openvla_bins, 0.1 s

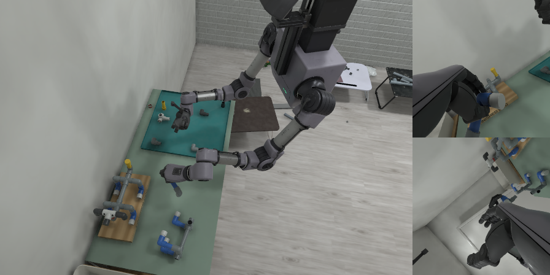R -131 -95 1313, 14 -16 -98, -33 92 -20, 73, tips 15 3 124, 24 90 125, 5 91 125, -11 40 66, -27 38 60. L -163 176 1256, -30 44 84, 92 35 15, 27, tips 14 -26 123, 22 -67 126, 5 -69 127, -12 -43 56, -28 -40 51. Base. Camera 1428, 3 -57 -82

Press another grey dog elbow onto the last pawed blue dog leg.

128 128 128 128 128 128 195 128 128 128 128 128 128 128 128 128 128 128 128 128 128 128 128 147 129 127 122 104 31 128 128 128 128 128 128 128 128 128 128 128 128 128 128 128 128 128 128
